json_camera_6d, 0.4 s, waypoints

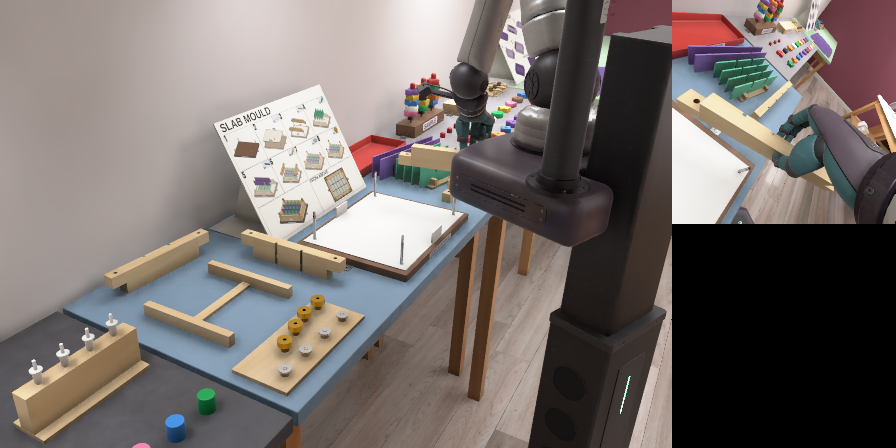R 305 -166 1508, 2 88 47, 38 -45 81, 20, tips 15 29 124, 23 63 126, 6 63 125, -10 43 56, -22 42 51. Base. Camera 1524, 1 -90 -44
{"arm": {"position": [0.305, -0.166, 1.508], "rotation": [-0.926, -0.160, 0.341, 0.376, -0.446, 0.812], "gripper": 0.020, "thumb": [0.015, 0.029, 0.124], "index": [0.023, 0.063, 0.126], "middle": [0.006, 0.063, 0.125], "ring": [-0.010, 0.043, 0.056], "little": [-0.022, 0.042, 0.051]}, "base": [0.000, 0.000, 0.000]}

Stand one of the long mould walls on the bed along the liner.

{"arm": {"position": [0.248, -0.133, 1.429], "rotation": [-0.905, 0.177, -0.386, -0.424, -0.437, 0.794], "gripper": 0.005, "thumb": [0.016, 0.040, 0.121], "index": [0.022, 0.057, 0.124], "middle": [0.006, 0.058, 0.123], "ring": [-0.010, 0.043, 0.056], "little": [-0.021, 0.042, 0.051]}, "base": [0.000, 0.000, 0.000]}
